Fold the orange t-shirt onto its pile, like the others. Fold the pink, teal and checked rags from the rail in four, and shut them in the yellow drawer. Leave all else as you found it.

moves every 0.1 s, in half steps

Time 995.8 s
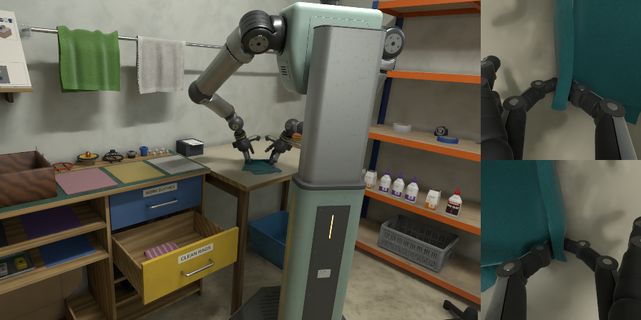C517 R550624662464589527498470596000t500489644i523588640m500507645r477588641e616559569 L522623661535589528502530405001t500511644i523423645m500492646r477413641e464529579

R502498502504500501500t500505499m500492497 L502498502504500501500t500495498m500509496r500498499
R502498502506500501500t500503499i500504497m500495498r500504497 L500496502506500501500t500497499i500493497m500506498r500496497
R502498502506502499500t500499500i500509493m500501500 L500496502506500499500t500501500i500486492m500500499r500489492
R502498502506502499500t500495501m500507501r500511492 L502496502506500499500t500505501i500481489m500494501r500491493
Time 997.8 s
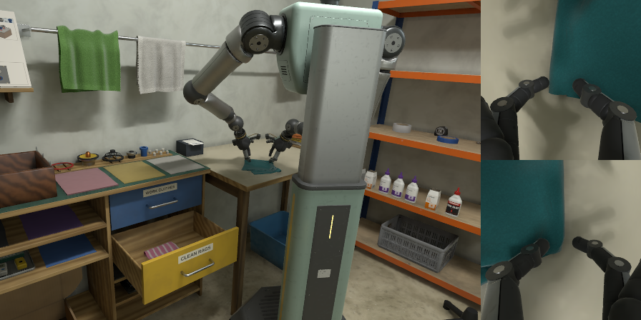C517 R550619666464582544499453588028t500476645i523602629m500522647r477602629e624560568 L522618666535583544501547412029t500524645i523398629m500478647r477399631e460529573

R501478494 L501478494
R502480488498500500500 L502480488496498501500
R504482480494500501500t500501500m500499500 L497482481491498504500t500499500m500501500r500498498
R503482472492500501500 L495480473491498504500r500497497
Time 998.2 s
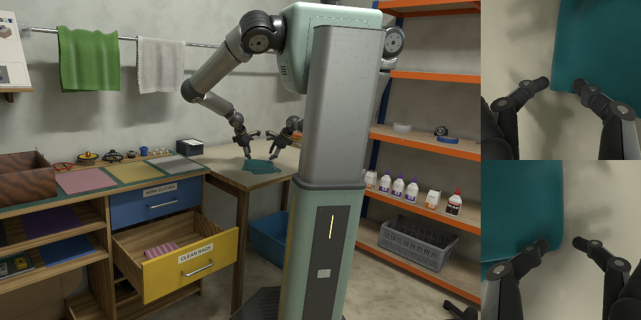C517 R550615664464583542499455589028t500476645i523602629m500522647r477602629e624561566 L521614663534584543501545411029t500524645i523398629m500478647r477400631e457527572

R502484466490500500500 L492482464491498504500
R501486460489498502500 L491484460489498502500
R501488460491498502500e495502481 L489488459489498502500
R501492474494500501500e514502503 L495492473
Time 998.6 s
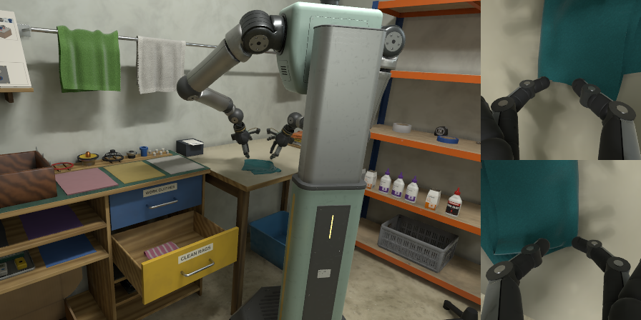C517 R550612656463586536499461592027t500477645i523602629m500521647r477602629e623561560 L519611655531587537502539408027t500523645i523398629m500479647r477400631e454525570

Re526502523
Re529500532
R502500500e531498532 Lr500498498
R502496490498500500500e517498517 L498496487498500502500r500497497
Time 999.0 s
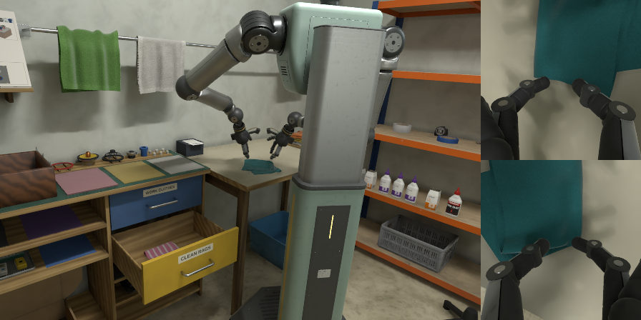C517 R550612655463586535499462593027t500477645i523602629m500521647r477602629e629561566 L519611655531588536502538407027t500523645i523398629m500479647r477400631e453525569

R501494474494500501500e495500493 L495494473493500503500
R500496467489498502500e479500482 L492496468489500504500
R499500471488500500500e470500484 L493498474487498504500
R500504480486500497500e465500490 L494504479487498504500r500496496
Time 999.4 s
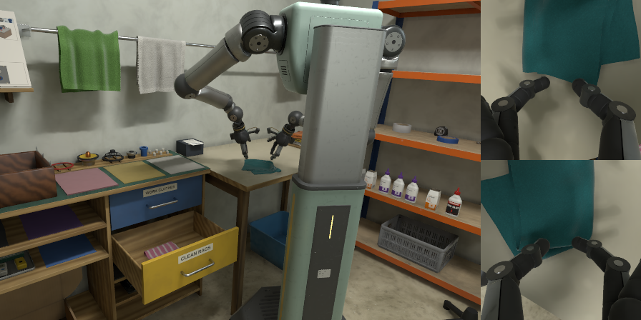C517 R550611650463588530499467595027t500477645i523602629m500521647r477602629e627561563 L517610649529590531501533405027t500523645i523398629m500479647r477400632e452524569

R499508482486500499500e465500491 L495506481487500504500
R499510482486500499500e470498495 L495510481485500503500
R500514480486500497500e475496502 L497512483485500503500
R499516484488500498500 L497516483487500504500
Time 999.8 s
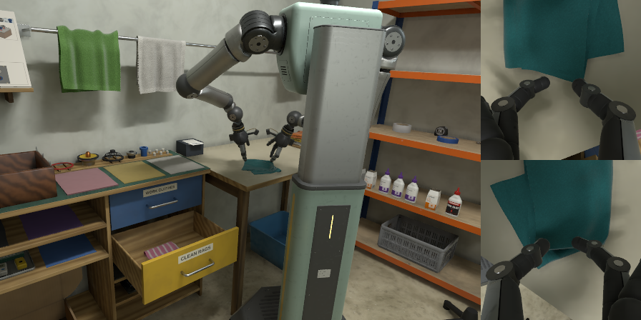C517 R550614646464591521499477597027t500477645i523602629m500521647r477602629e621561562 L515612645526594522501522403027t500523645i523398629m500479647r477400631e454524572

R501518486488500500500 L497518485487498504500
R500514490490500500500 L498512489491498502500
hold
hold
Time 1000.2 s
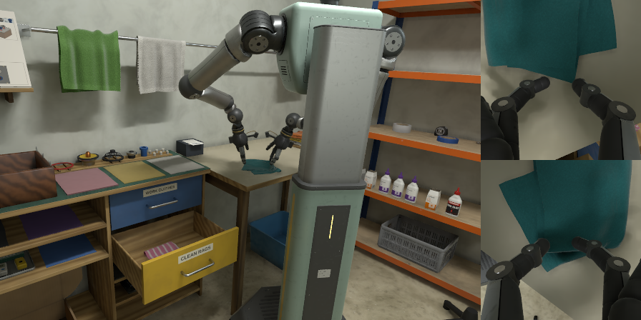C517 R549617643464593513499485599027t500477645i523602629m500521647r477602629e617560561 L514616643524596515502515401027t500523645i523398629m500479647r477400631e455524574

hold
hold
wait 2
L504498501
hold
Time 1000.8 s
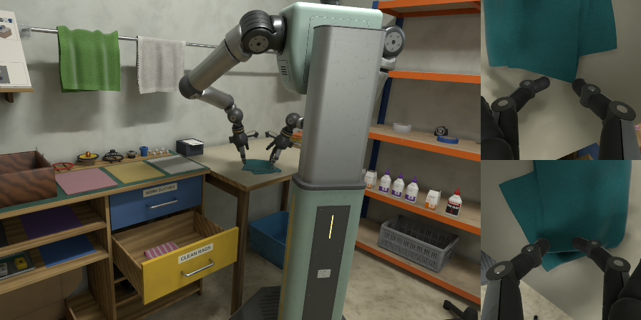C517 R549617643464592513499485599027t500477645i523602629m500521647r477602629e617560561 L515616643525596515501515401027t500523645i523398629m500479647r477400631e455524574

hold
R502504498498500500500 L502502498496500499500
R502508498496500499500 L502506500494500501500
R502506500e499500516
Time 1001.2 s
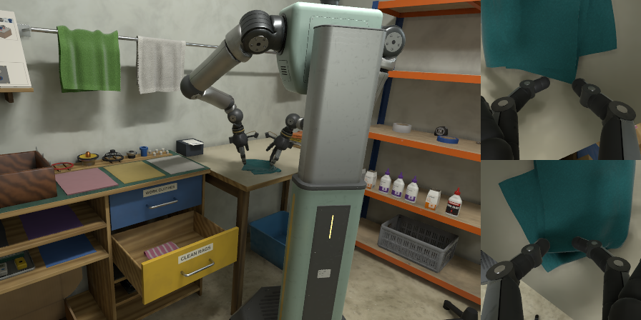C517 R549618643465593512499487599027t500477645i523602629m500521647r477602629e616560562 L515617643524596512501512401027t500523645i523398629m500479647r477400631e457525575

Re510500522
Re512500523 L500500498t500499500m500501500r500497498
R502506498496500499500t500501500e500498520 L502506500496500501500
R502514500492500499500 L502514500491500502500
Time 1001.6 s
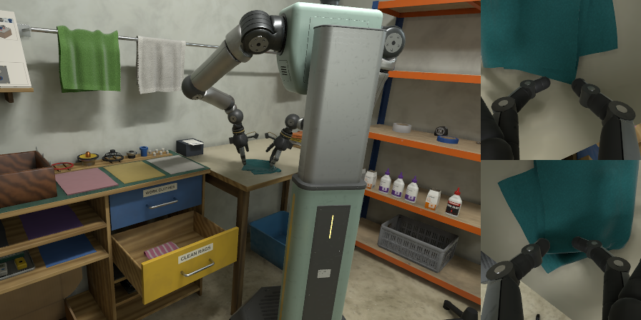C517 R549620643465593510499489599026t500477645i523602629m500521647r477602629e618560565 L515618643524597510501510401026t500523645i523398629m500479647r477398630e458525576

R503518505490500498500 L503518505489500502500
R504520503488500498500m500499500 L503518505489500502500
R502518500490500500500 L504516503491500502500
R500514500492500501500 L504512501491500502500
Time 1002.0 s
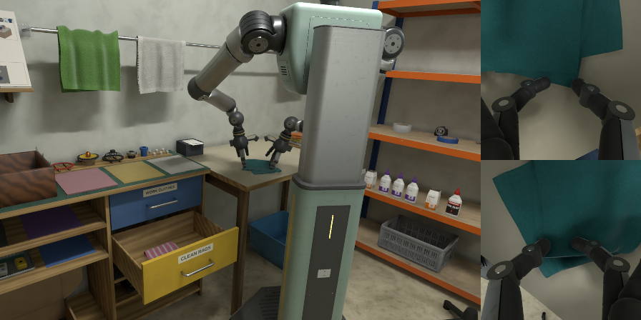C517 R549624644466594503499497600025t500478645i523602629m500520646r477602629e614559569 L515622644522597503501503400025t500522645i523398629m500479646r477397629e463526582

R502510500494500499500 L504510501494500501500
R502508500496500499500e498494522 L502508500496500501500
Re501496518 L502504500
R502500498498500500500
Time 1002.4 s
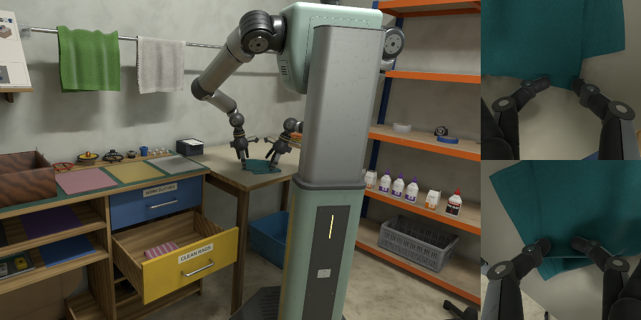C517 R550626644467594500499499600025t500478645i523602629m500520646r477602629e613558572 L515624645522598500501500400025t500522645i523398629m500479646r477397629e466526584

hold
hold
R502498498
hold
R502500498 L502500498
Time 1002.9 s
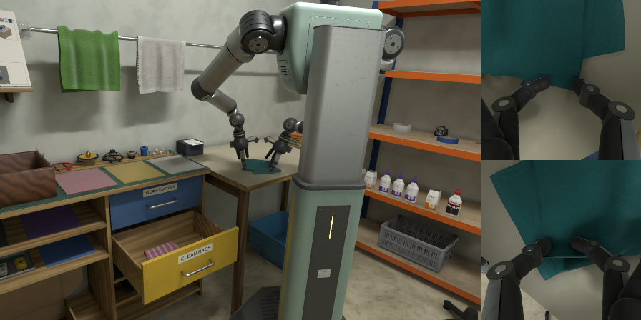C517 R550626644467594499499500600025t500478645i523602629m500520646r477602629e613558572 L515624645522598500501500400025t500522645i523398629m500479646r477397629e466526584

R500502498 L502502498
R500502498 L502502498
R500502500 L502502498
R500504500 L502502498
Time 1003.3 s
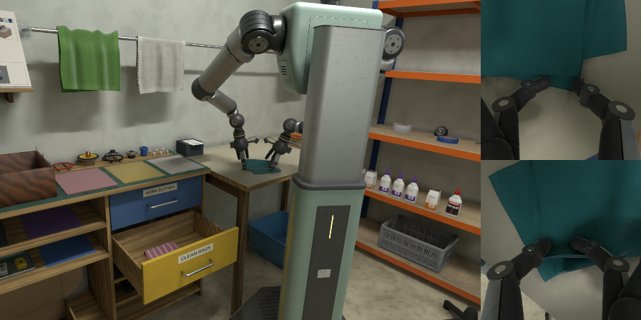C517 R549626644467594499499500600025t500478645i523602629m500520646r477602629e613558572 L515625645522598500501500400025t500522645i523398629m500479646r477397629e466527584

L504502499
R500502498 L504502499
L502502498
L502502498
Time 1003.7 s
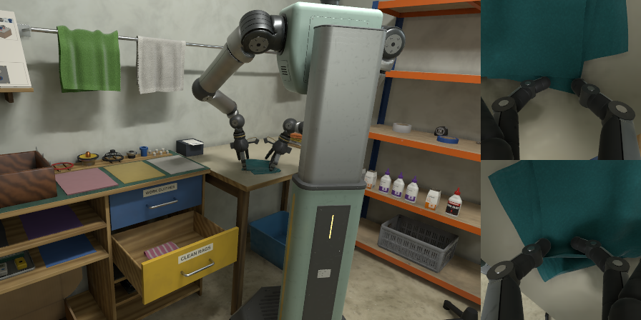C517 R549627644467594499499500600024t500478645i523602629m500520646r477602629e613558573 L516625645522598500501500400025t500522645i523398629m500479646r477397629e467527584

Rt500501500 L502502498
L502504498
hold
Lt500499500
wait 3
Rt500500501 Lm500501500
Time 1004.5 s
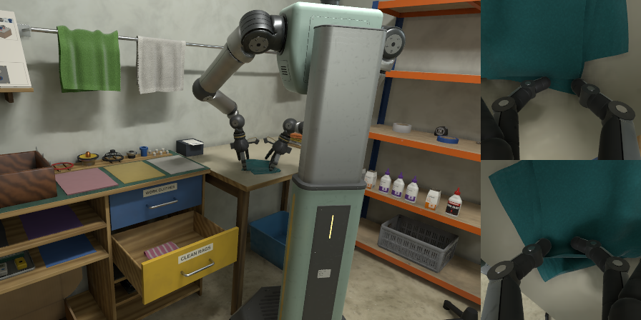C517 R549627644467594499499500600024t500478645i523602629m500520646r477602629e613558573 L516626645522598500501500400025t500522645i523398629m500480646r477397629e467527585

R500502498498500500500
Rt500501500m500499500
Rt500506498i500498502m500490497r500498502 Lt500494498i500502502m500509497r500502502
Rt500512496i500495504m500482494r500495504 Lt500488496i500506505m500517494r500506505
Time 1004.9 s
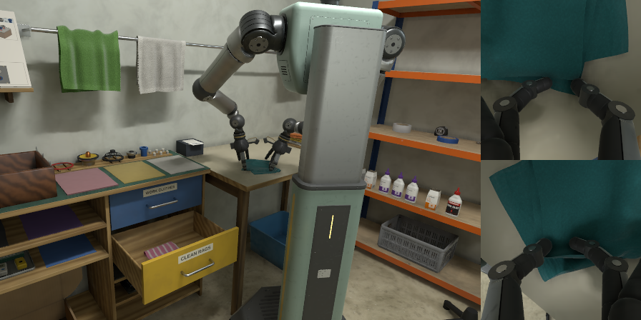C517 R549627644467594498499501600017t500481644i523602630m500515645r477601630e612558573 L516626645522598500501500400019t500520644i523398630m500484645r477398630e467527585

Rt500515494i500494505m500478491r500494505 Lt500485495m500521492
Rt500513495i500494505r500494505 L500500498t500487496i500506505r500506505
R502500498t500509497i500494505m500491497r500494505 Lt500490497i500506505m500510496r500506505
R502500498t500506499i500493505m500496499r500493505 L502498498t500496500i500507505m500502501r500507505
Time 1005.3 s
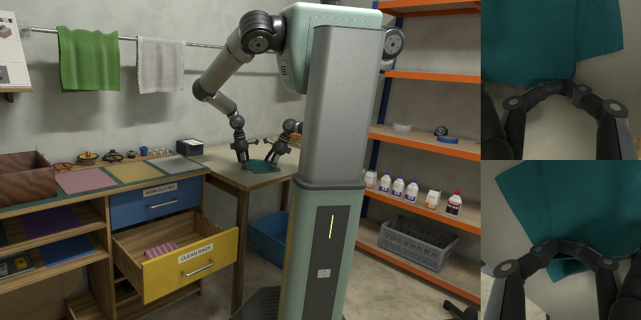C517 R549627644467594498499501600000t500490641i523594636m500503641r477594636e613558573 L516626645522598500501500400000t500510641i523406636m500497641r477405636e467527584

R500502498502500500500t500493504i500507494m500510506r500507494 L502502498t500500501i500507505m500497502r500507505
R500502498504500501500t500498502i500508494m500503503r500508494 L502504498502500500500t500499501m500499502r500506504
R500504498506500501500t500504499i500502498m500493498r500503498 L502504498504500501500t500498500i500505503m500502500r500506504
R500504498508500501500t500510496i500494505m500483492r500494505 L502504498504500501500t500496500i500503502m500505499
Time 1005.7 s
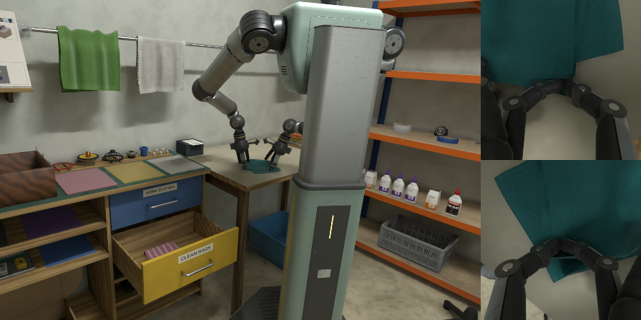C517 R549627644467594501499498600000t500490642i523598633m500504643r477599633e614558573 L516626645522598502501502400000t500510642i523413641m500495643r477413641e467527584

R502504498508500499500i500494505r500494505 L502504498504500499500t500495498m500508497
R502504498506500499500t500509496i500493505m500486493r500494505 L502504498504500499500t500493498i500502501m500509496r500501500
Ri500493505r500495504 Lt500491497i500501500m500511495
R502504500502500500500t500509497i500494504 L502502498502500500500t500490496m500513493
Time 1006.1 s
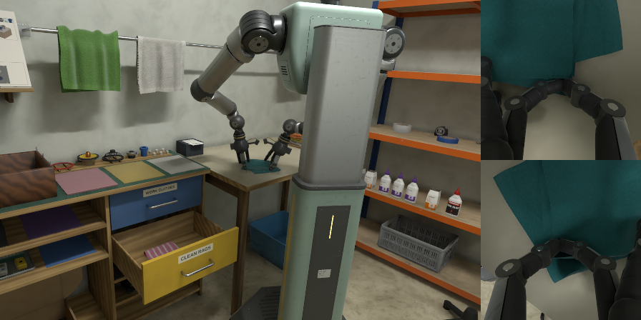C517 R549627644467594505499494600000t500491642i523590639m500503643r477592638e617559571 L516626644522597504501503400000t500509642i523415642m500496643r477416642e466528582

Ri500494504r500497502 L502502500i500502501r500503501
Ri500496502 Lt500490496i500504502r500504502
R502504498 Lr500505502
Rt500509496i500498501 Lr500504502
Ri500497502r500501499 Li500503501m500514493r500504501
Ri500496502 Lr500502501
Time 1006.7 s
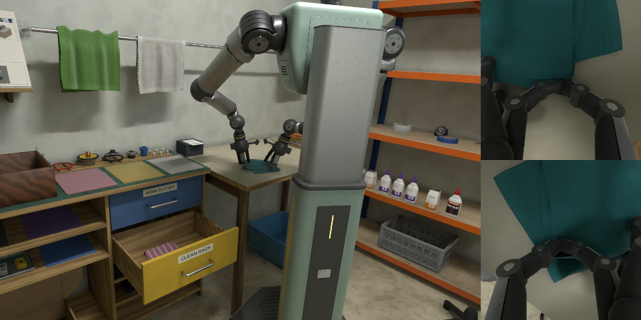C517 R549627644467594505498494600000t500491642i523584643m500503643r477587641e617559571 L516626644522597504501504400000t500508642i523419644m500496643r477421645e466528582

R502502498i500498501 L500498500i500503501
R502496498498500500500 L500492498
R502494498t500508497i500502499m500487494r500506496 L500486498500498500500t500493497m500511495
R502492498496500501500t500504499i500510494m500495498 L500484498t500498499i500502501m500503499r500501501
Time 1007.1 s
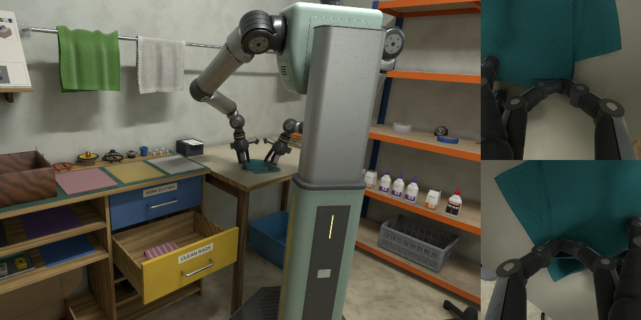C517 R549626644467594504499495600000t500491642i523582644m500503644r477584643e616559571 L516625645522597504502504400000t500508643i523422645m500496643r477422645e465527582

R502492498t500496502i500517489m500506502r500512491 L500488498t500498500i500499500m500502500r500499499
R502492500t500494502m500510503r500517486 L502492498498500502500t500501501i500489494m500498501r500489494
R502494502t500494502i500510492m500509502 L502494500t500506501i500480488m500492502r500481488
R501496504498500500500t500494501i500505495m500508501r500512490 L502496502t500508501i500482488m500490502r500482489
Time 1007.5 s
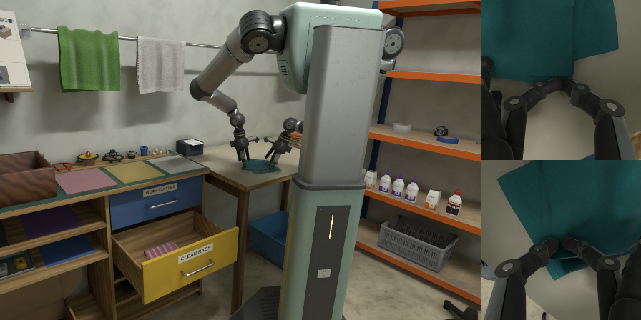C517 R549625645466594503499497600007t500487644i523598633m500511646r477596635e615559571 L516623645521598503502503400000t500511644i523413640m500493645r477413640e465527583

R501498504i500504496m500504501 L501498504t500505501i500487491m500493502r500487491
R501498504t500495500i500503498m500505500r500507494 L501496504498500500500t500506501i500491493m500494501r500492494
R503496505t500497500i500505495m500503500r500504496 L501496504r500494495
R503496505498500500500t500495500i500504496m500505500 L501498504t500506500m500494500
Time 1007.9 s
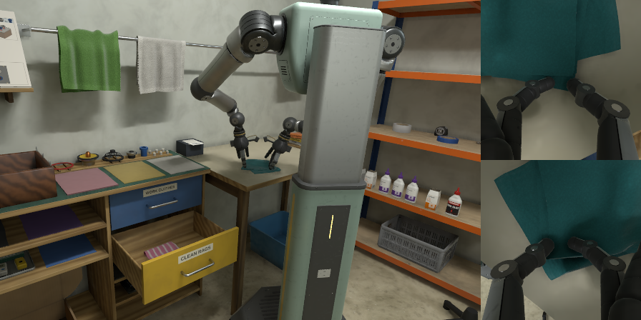C517 R549625646467594502499498600017t500482645i523600632m500517646r477602630e614558572 L515623646522598502502502400016t500517645i523398630m500484647r477399631e466526584

R504498503t500497500i500503497m500502500 L501498504498500500500t500503500m500498500
R502500502498500502500t500495500m500505500r500503497 L501498506t500505500m500495500
R502500502496500501500t500497500m500503500e498496522 L501500506498500500500t500502500m500498500
R501500504t500495500m500505500e499494526 L503502505496500501500t500505500m500495500
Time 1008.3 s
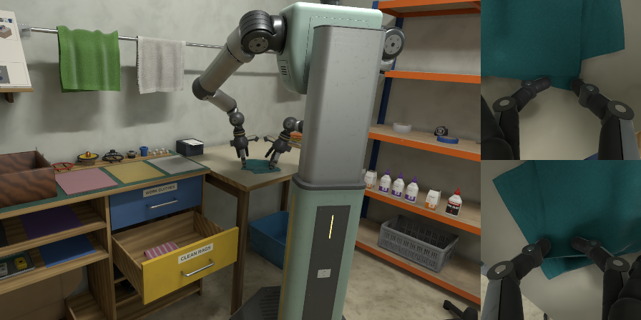C517 R549625647466594500499500600025t500478645i523602629m500520647r477600632e612558575 L515623647522598501502501400024t500521645i523397629m500480647r477397629e467526586

R502502502496500499500e502494523 L501502504496500501500t500504500m500496500
R502502500e503496519 L502502502
R502504498e506498513 L500502498t500502500
R502504498 L503504496500500500500
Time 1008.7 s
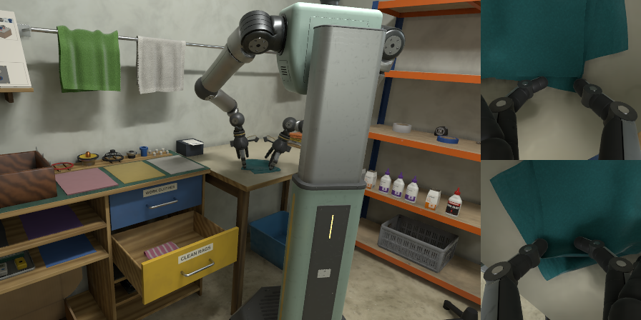C517 R549626647467594498499502600032t500474645i523602629m500524647r477600631e613557578 L515624648522598499502498400032t500525645i523397629m500476647r477397629e469526587

R502502498
hold
hold
R500502498 L500500500
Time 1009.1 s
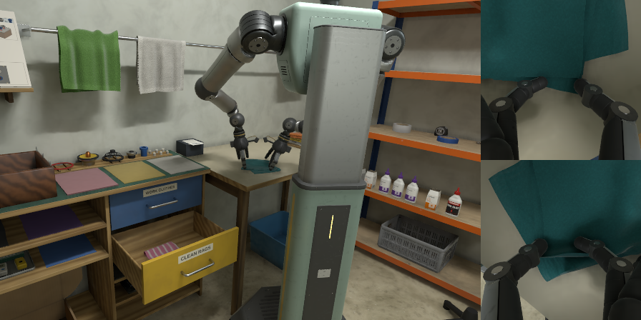C517 R549626647467594498499502600033t500474645i523602629m500524646r477600631e614557578 L515625648522598499502498400033t500526645i523397629m500476647r477397629e469526587

R500504498 L502502498
R500504498 L502504498
R500506498 L502506498
Rm500501501 L502506498
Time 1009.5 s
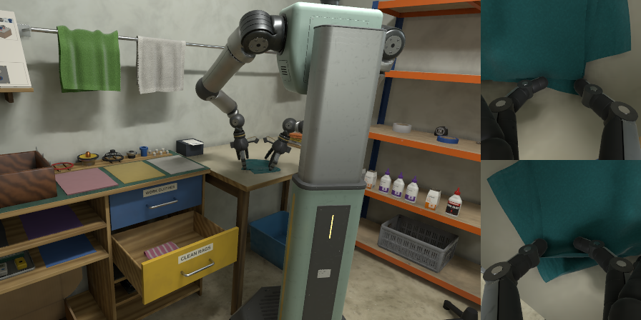C517 R549627648467594498499501600032t500474645i523602629m500523646r477600631e614557578 L516626648522598499502498400032t500526645i523397629m500476646r477397629e470526588

L503506496
Rm500502501 L503506496
Lm500498501
hold
Rt500501500m500503502
R499506496
Lm500497502
Rm500504502
R501506496
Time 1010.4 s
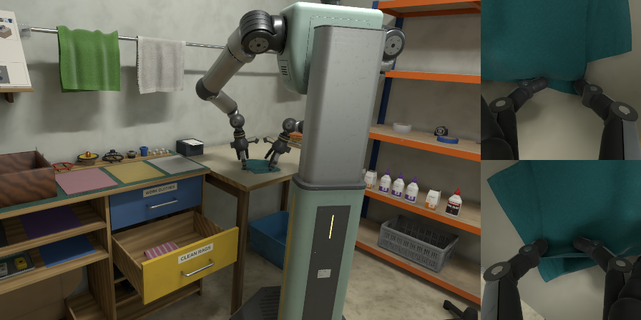C517 R549627648467594498499501600032t500474645i523602629m500523646r477600631e614557579 L516626648522598499502499400032t500526645i523397629m500477646r477397629e470527588

hold
Lm500496502
Rm500505502
Lt500501500
L503506496500500500500m500495502
Rt500502500m500498500r500502498 Lt500497499m500502500
Rt500507498i500497503m500490497r500500499 L503504496t500492498i500503502m500509498r500504503
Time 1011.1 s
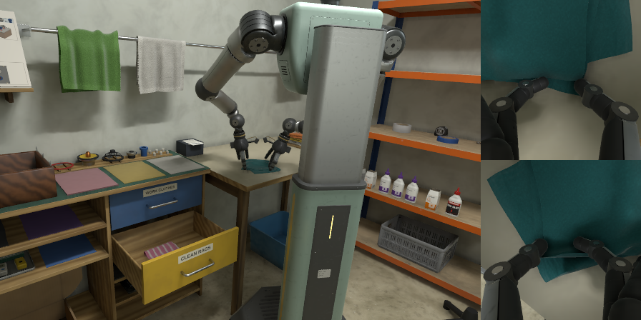C517 R549627648467594499499501600030t500475645i523602629m500523646r477600632e614557579 L516626648522598500502499400030t500525645i523397629m500478646r477397629e470527587

Rt500512496i500494505m500482494r500497503 Lt500488497i500506505m500517495r500506505
R501504496t500512496i500494505m500483494r500495504 Lt500488496i500506505m500517494r500506505
Rt500507498i500494505m500492498r500494504 L501504496t500492498i500506505m500509497r500506505
R500502498t500503500i500494505m500500501r500494504 Lt500497500i500506505m500500501r500506505
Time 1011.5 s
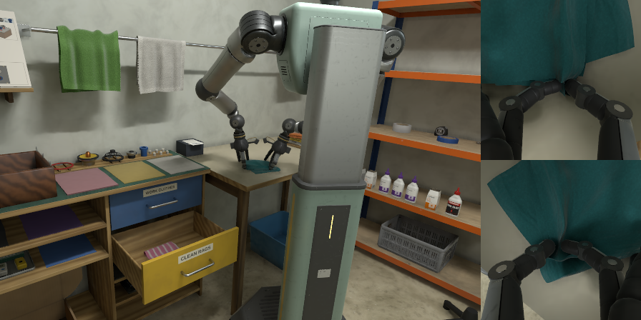C517 R549627647467594498499502600006t500484642i523596635m500508641r477594636e614557579 L516626648522598499502499400003t500514641i523405635m500493641r477405635e470527587

R500504498t500500501i500493505m500504503r500493504 L503502496t500501502i500507505m500496503r500507505
Rt500499502m500505503r500493504 L502504498i500506504m500495503r500507504
Rt500498502i500499501m500504503r500495503 Lt500502502i500501501r500503502
Ri500500499m500504502r500498502 Lt500503502i500500499m500496502r500501500
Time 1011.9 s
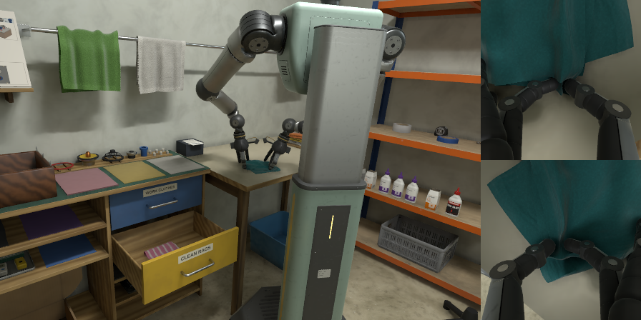C517 R549627648467594498499501600010t500484643i523591638m500511644r477591638e614557579 L516626648522598499502499400007t500514642i523409639m500489644r477411639e470527588

Ri500501499m500504502r500499500 Li500498499r500498499
Rt500496502i500505496m500506502r500505497 Lt500505502i500495496m500494502r500494496
Rt500494502i500511492m500509502r500510492 Lt500508502i500490492m500491502r500489492
Rt500493502i500511491m500510502r500511492 Lt500509502i500494495m500490502r500488491
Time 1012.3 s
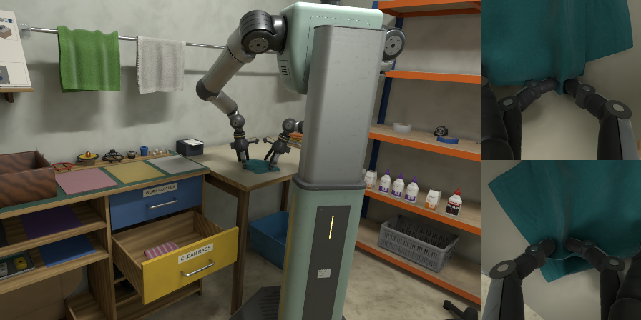C517 R549627648467594498499502600013t500483643i523598633m500514645r477598634e614557579 L516626648522598499502499400012t500516643i523405636m500486645r477404634e470527588

Rt500492502i500507494m500510503r500505495 Lt500510502m500490502
Rt500492502m500510503 Lt500510503m500490503
Rt500492502m500510503r500504496 Lt500509503i500496496m500490503
Rt500492502m500511503r500504496 Lt500509503m500490503
Rt500494502m500510503r500506494 L499506496t500502501i500494495m500499501
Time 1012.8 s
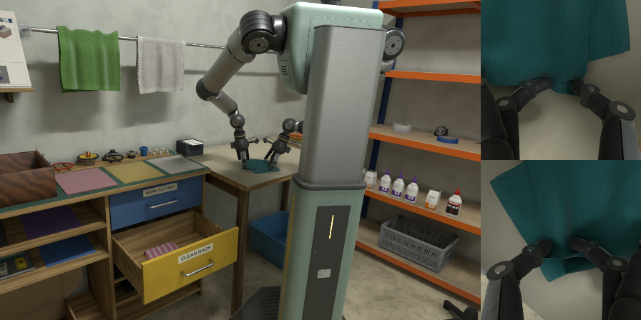C517 R549627648467594498499502600022t500479644i523599632m500518645r477598633e614557579 L516626648522598499502499400024t500522644i523404634m500480646r477397629e470527588

Rr500504496 Lt500495499i500496496m500509498r500502502
Rt500501500m500499500 L499506496t500489497i500500499m500517494r500505504
Rt500507498i500500499m500490497r500501499 Lt500486495i500505504m500520492r500507506
Rt500511496i500497503m500483494r500498502 L500504498t500490497i500506505m500511496r500506505
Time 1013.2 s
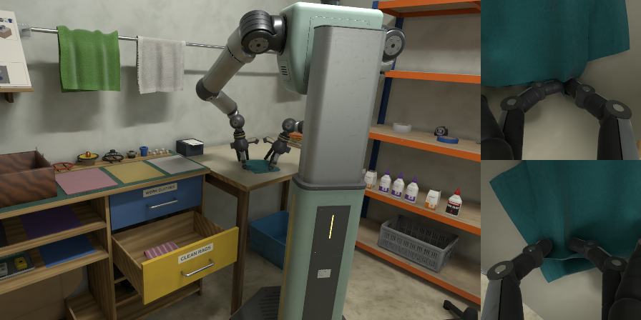C517 R549627648467594498499502600015t500481643i523598633m500514644r477597634e614557579 L516626648522598499502498400001t500514642i523403634m500495641r477402634e470527588

Ri500494504m500486495r500496503 Lt500496500i500506505m500501501r500506505
R503504496t500506499i500494504m500494499r500495504 L502504498t500500501i500507505m500497502r500506505
Rt500502501i500494504m500502502r500495504 Lt500501502i500507504m500496503
R500504498t500500502i500493504m500504503r500495504 Li500503502m500496503r500502501
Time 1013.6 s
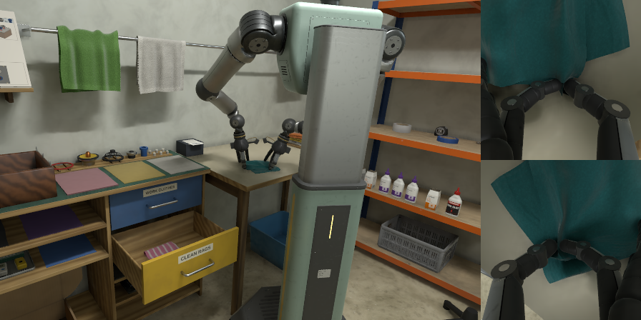C517 R549627647467594498499502600002t500486642i523591638m500506642r477593637e614557579 L516626648522598499502499400003t500513642i523412640m500492643r477409638e470527587

R500506498t500499502i500494504m500504503r500498502 Lt500502502i500501501m500496502r500498499
Ri500497502m500504502r500499500 Li500499499m500497502
Ri500502499m500504502r500502498 Li500497498
Rt500498501i500504498r500503498 Lt500503502i500496497m500497502r500498499
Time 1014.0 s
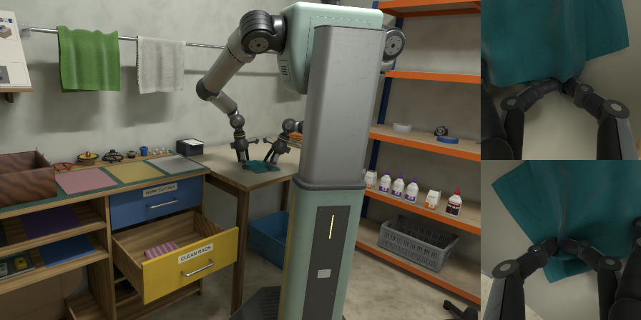C517 R549627647467594498499502600004t500486643i523588640m500509644r477593637e614557579 L516626648522598499502499400005t500513643i523410639m500491645r477407637e470527588

Rt500496501i500508494m500506502r500506496 L502504498t500504502i500492494m500494502r500496496
Rt500494502i500509493m500509503r500507494 Lt500506502i500490492m500492502r500495495
R503506496t500494502i500507495m500510503 Lt500507502i500490492m500491502r500491493
Rt500493502i500507494m500510503 Lt500507502m500491502r500490492
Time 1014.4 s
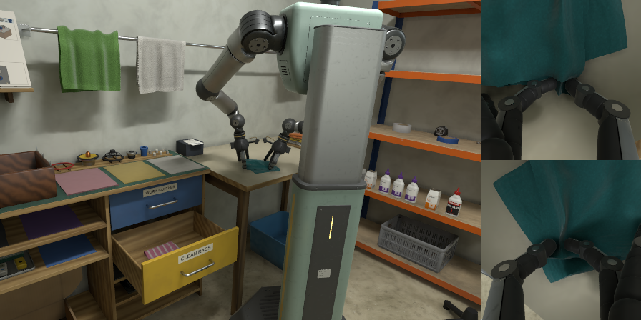C517 R549627648467594498499502600009t500485643i523595635m500512644r477598634e614557579 L516626648522598499502499400011t500515643i523399631m500487645r477403634e470527588

Rt500493502m500511503r500503498 Lt500508502m500491502
Rt500492502i500506495m500511503r500505495 Lt500508502m500491502r500497497
Rt500492503i500505496m500512504r500504496
Rt500498501m500502501r500503497 Lt500500501m500501500
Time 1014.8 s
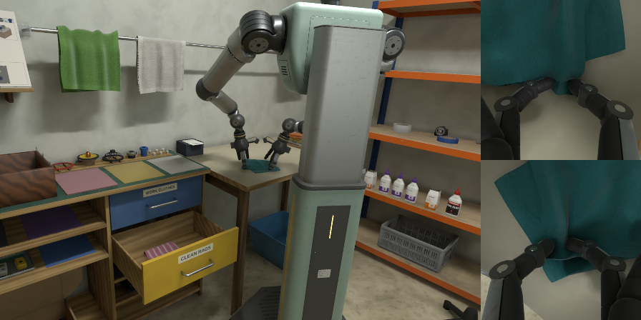C517 R549627648467594498499502600015t500482644i523602629m500515645r477601630e614557579 L516626648522598499502499400019t500519644i523398629m500483646r477398629e470527588

Rt500505499i500499501m500493498r500498501 Lt500493498i500504503m500511497r500504503
Rt500510497i500495505m500486495r500495504 Lt500488496i500506505m500519493r500506505
R503506496t500511496i500492506m500484494r500494505 Lt500487495i500506505m500519492r500506505
Rt500510497i500493506m500487495r500494505 Lt500490497i500506505r500506505
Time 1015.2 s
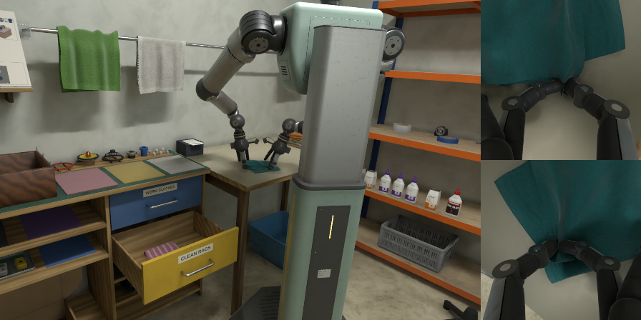C517 R549627647467594498499502600000t500487642i523598633m500506642r477597633e614557579 L516626648522598499502499400000t500512642i523402633m500495642r477403633e470527587

R500504498t500506498i500494505m500494498r500494505 Lt500495499i500506505m500505498r500506505
Rt500503500i500493505m500498500r500493504 Lt500497500i500507505m500502500r500507505
R500506498t500501500m500500501r500493504 L500504498t500499501i500507504m500499501r500507504
Rt500500501i500498501m500502502r500493504 L500506498t500500501i500503502m500498502r500505503
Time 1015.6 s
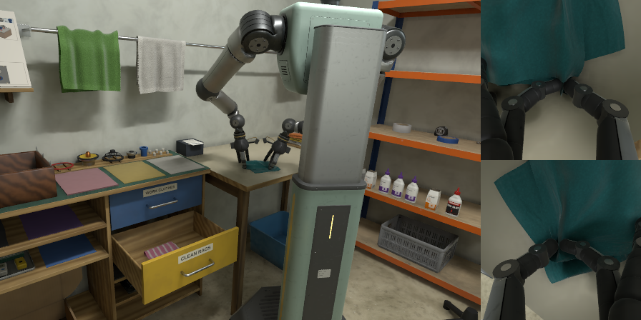C517 R549627648467594498499502600001t500487643i523589640m500506643r477591638e614557579 L516626648522598499502499400001t500512643i523412640m500493643r477412640e470527587

Ri500499500m500503502r500495503 Lt500501501i500502501m500497502r500503502
Rt500499501m500504502r500497502 Lm500497502r500501500
Ri500501499r500500501 Lt500502502i500499499r500497498
Ri500504497m500504502r500502499 Li500495497m500497502r500495496
Rt500498501i500506496m500505502r500504498 Li500493495r500493496
Ri500506496r500504497 Li500494496r500494496
